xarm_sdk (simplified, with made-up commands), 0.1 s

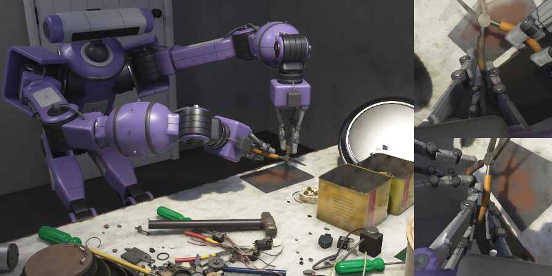R 739 213 70, -17 85 -50, 10 -49 -87, 12. L 752 301 80, 0 0 -100, -50 -86 0, 9. Camera 1598 -475 505, -80 50 -34, 53 85 -2
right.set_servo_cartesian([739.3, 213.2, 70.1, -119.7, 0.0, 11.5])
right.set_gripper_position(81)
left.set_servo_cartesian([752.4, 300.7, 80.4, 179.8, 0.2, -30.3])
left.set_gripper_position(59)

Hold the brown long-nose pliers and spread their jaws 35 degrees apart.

right.set_servo_cartesian([739.4, 212.8, 69.9, -119.9, 0.3, 11.2])
right.set_gripper_position(268)
left.set_servo_cartesian([752.5, 301.0, 81.4, 180.0, -0.1, -30.0])
left.set_gripper_position(1)
